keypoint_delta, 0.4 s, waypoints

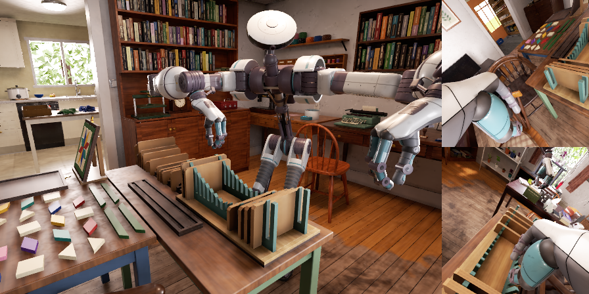R -28 242 974, -2 100 4, 61 4 -79, 19, tips 19 39 153, 29 78 154, 6 78 154. L 355 207 515, 0 100 0, 97 0 23, 17, tips 19 -40 153, 30 -78 155, 6 -78 155. Base. Camera 487, 0 26 97, 100 1 0

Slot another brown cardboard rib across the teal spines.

R407499624504500496498500503t500500500i500500500m500501500 L500500500496500499505500501t500500500i500500500m500500500 B500500500
